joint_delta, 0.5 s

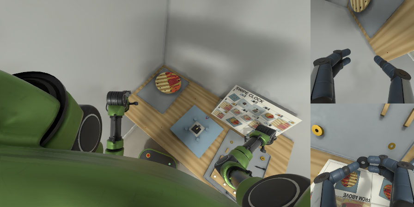R joints 37 14 71 -33 -59 -122, 459 -578 918, 0 -1 -100, -9 100 -1, 17, tips 0 -15 130, 12 19 131, -12 19 131. L joints 18 -22 137 0 -107 0, 405 328 1113, 70 24 -67, -64 -21 -74, 55, tips 0 37 145, 12 -35 147, -12 -35 147. Torso joints 823. Base. Camera 93 20 1809, 43 16 -89, 34 -94 0

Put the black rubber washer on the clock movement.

R342368729472330579485t500504498i500497499m500496499 L499500500500500500501t500500500i500500500m500500500 B500500500
